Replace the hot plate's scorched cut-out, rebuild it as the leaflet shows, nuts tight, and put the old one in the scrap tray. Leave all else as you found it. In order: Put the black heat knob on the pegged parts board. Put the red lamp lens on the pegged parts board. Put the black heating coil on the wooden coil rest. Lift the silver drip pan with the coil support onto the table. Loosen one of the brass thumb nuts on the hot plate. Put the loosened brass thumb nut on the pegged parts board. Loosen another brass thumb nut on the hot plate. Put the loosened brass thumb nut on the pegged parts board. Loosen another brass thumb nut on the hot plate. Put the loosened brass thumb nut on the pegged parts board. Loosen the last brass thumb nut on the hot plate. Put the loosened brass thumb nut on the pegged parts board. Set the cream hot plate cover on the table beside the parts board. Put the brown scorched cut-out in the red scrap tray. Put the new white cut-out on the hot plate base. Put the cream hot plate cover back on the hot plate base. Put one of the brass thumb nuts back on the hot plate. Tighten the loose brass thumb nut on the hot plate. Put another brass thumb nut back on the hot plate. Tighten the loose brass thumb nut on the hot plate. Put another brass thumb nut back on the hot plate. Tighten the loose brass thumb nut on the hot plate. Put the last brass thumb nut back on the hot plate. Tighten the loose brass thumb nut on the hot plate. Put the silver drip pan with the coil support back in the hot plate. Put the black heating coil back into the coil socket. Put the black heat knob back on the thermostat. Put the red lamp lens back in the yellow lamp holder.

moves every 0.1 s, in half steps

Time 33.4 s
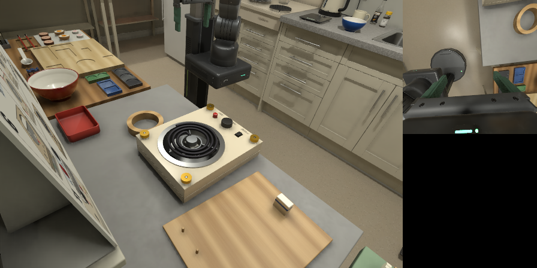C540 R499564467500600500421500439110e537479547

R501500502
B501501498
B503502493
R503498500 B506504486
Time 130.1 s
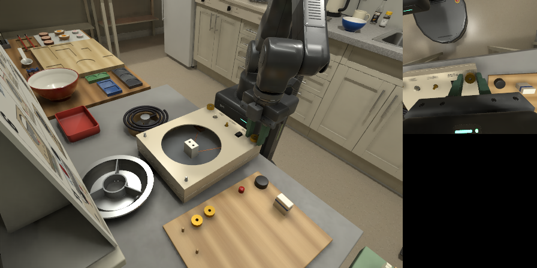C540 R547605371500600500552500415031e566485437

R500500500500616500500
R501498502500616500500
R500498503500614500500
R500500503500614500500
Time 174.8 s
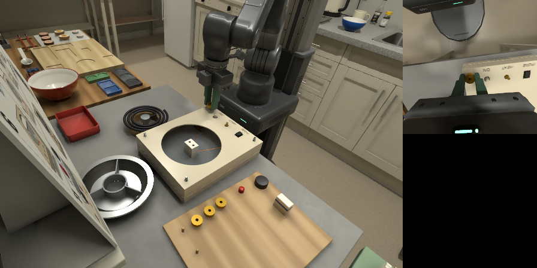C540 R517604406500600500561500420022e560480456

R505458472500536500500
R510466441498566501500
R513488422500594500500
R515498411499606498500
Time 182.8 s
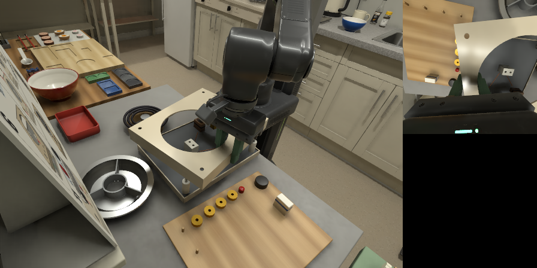C540 R525594341500600499419501558030e557494418

R556494451501440502500
R554496452501440502500
R554496455501440502500
R555496453501440502500
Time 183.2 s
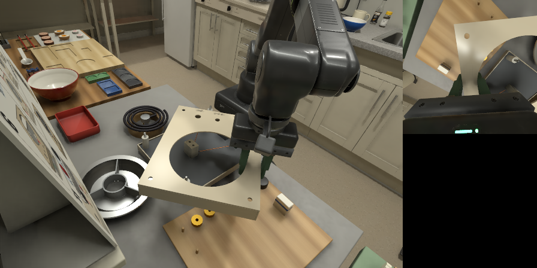C540 R536594331501600499402501520030e561498412

R554496452501440502500
R554496452500442503500
R552498453500442503500
R552508453500442503500
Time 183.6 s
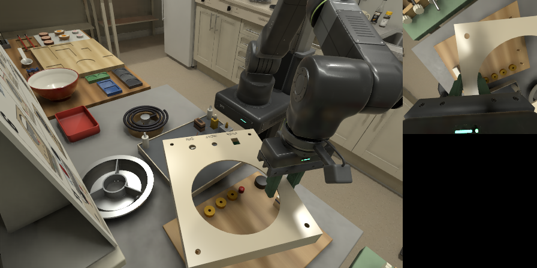C540 R549594319501600500405501469030e566503404

R549524455500444503500
R535550470500464503500
R515572487500484503500
R502582499
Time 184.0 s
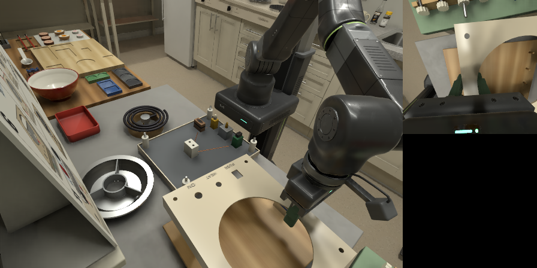C540 R557605311502600501418502442030e570511396

R500578503
R498550504
R500520503498500504514
R501502504500500503510
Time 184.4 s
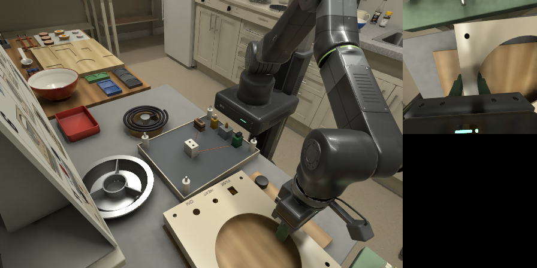C540 R557617311501600500418501442030e570515392

hold
R500498503500500500500
hold
hold
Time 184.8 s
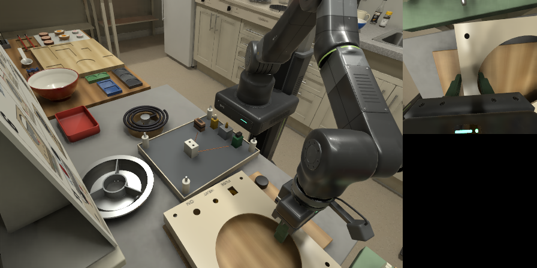C540 R557617311500600500418500442040e570515392

hold
hold
hold
R500462503
R499426506
